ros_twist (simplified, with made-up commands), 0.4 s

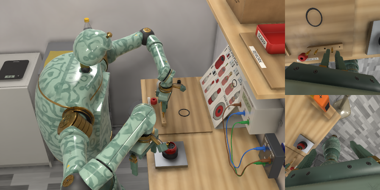R 334 -334 312, 0 0 -100, -50 -87 0, 110. L 408 194 99, -1 0 -100, -24 -97 1, 18. Base. Camera 386 -1090 1216, -6 78 -63, 100 6 -2

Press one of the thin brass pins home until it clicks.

right_twist: {linear: {x: 0.000, y: 0.000, z: 0.000}, angular: {x: 0.00, y: 0.00, z: 0.00}}
right_gripper: {position: 0.110}
left_twist: {linear: {x: 0.009, y: -0.085, z: 0.032}, angular: {x: 0.00, y: -0.01, z: 0.35}}
left_gripper: {position: 0.016}
cmd_vel: {linear: {x: 0.000, y: 0.000}, angular: {z: 0.000}}
